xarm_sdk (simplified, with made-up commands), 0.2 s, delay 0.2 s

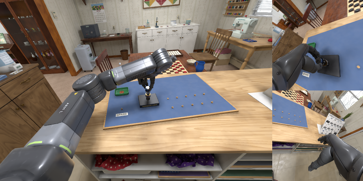R 429 -264 300, 0 0 -100, 100 0 0, 96, tips 15 -12 123, 21 106 124, 4 106 125, -13 107 122, -28 104 102. L 624 286 126, 0 0 -100, -39 -92 0, 19, tips 15 -29 124, 23 -62 125, 7 -64 125, -10 -40 60, -21 -40 54. Base. Head 31 29. Camera 160 53 493, 66 46 -60, 52 -85 -8
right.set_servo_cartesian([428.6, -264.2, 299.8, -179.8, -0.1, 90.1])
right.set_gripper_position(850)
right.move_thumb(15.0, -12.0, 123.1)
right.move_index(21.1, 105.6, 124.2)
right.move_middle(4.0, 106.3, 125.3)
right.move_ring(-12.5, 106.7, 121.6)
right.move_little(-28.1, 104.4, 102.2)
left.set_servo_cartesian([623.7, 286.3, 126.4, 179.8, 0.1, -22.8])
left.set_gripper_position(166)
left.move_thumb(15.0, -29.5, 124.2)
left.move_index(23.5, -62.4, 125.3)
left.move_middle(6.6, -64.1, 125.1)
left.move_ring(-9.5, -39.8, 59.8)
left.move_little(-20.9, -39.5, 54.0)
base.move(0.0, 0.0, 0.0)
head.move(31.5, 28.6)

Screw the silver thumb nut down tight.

right.set_servo_cartesian([428.5, -264.0, 299.7, -179.8, -0.1, 90.1])
left.set_servo_cartesian([622.4, 286.9, 126.4, 179.7, 0.0, -66.4])
left.set_gripper_position(36)
left.move_thumb(15.4, -34.2, 123.1)
left.move_index(23.2, -59.8, 124.3)
left.move_middle(6.6, -61.6, 124.0)
left.move_ring(-10.0, -41.4, 59.3)
left.move_little(-21.0, -40.4, 54.0)
